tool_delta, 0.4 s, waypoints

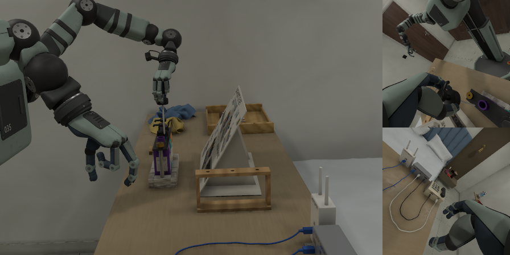R -150 296 814, -1 100 0, 95 1 -30, 55, tips 12 6 104, 20 73 105, 5 73 106, -8 34 56. L -108 319 1576, 1 100 0, 26 0 97, 28, tips 12 -19 104, 20 -59 105, 5 -60 105, -8 -36 46. Base. Camera 603, -1 26 97, 100 5 0

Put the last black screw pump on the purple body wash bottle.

R500500500500500500501t500501501i500500500m500500500r500500500 L518512498500501524485t501479494i498511497m499512496r500500500 B500500500
